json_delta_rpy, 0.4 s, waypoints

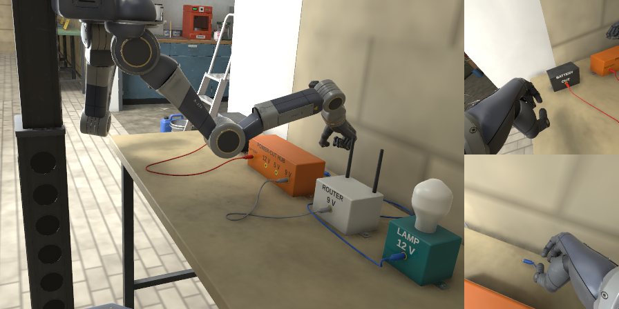R 685 -192 109, -1 42 -91, 100 -1 -1, 6, tips 18 32 107, 18 62 108, 6 44 75, -10 40 66, -21 39 60. L 310 329 195, 22 -32 -92, -97 -9 -21, 5, tips 18 -32 106, 18 -62 108, 6 -43 74, -10 -40 66, -21 -39 59. Base. Camera -163 -1212 499, 43 85 -32, 90 -43 7

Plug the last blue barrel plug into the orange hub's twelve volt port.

{"right": {"position": {"x": 25.8, "y": 4.0, "z": -73.7}, "rotation": {"roll": 0.2, "pitch": -0.6, "yaw": 2.1}, "grip": 0.07, "thumb": {"thumb_x": -0.3, "thumb_y": -0.3, "thumb_z": 0.0}, "index": {"index_x": 0.2, "index_y": -0.6, "index_z": 0.1}, "middle": {"middle_x": 0.0, "middle_y": 0.2, "middle_z": 0.1}, "ring": {"ring_x": -0.1, "ring_y": 0.2, "ring_z": -0.7}, "little": {"little_x": 0.3, "little_y": 0.0, "little_z": 0.0}}, "left": {"position": {"x": -0.3, "y": 0.1, "z": 0.0}, "thumb": {"thumb_x": 0.0, "thumb_y": -0.1, "thumb_z": 0.0}, "index": {"index_x": -0.1, "index_y": -0.5, "index_z": -0.1}, "middle": {"middle_x": -0.1, "middle_y": -0.2, "middle_z": -0.5}, "ring": {"ring_x": 0.0, "ring_y": 0.0, "ring_z": 0.1}, "little": {"little_x": 0.3, "little_y": 0.0, "little_z": 0.1}}, "base": {"forward": -0.1, "left": 0.0, "turn_left": 0.0}}
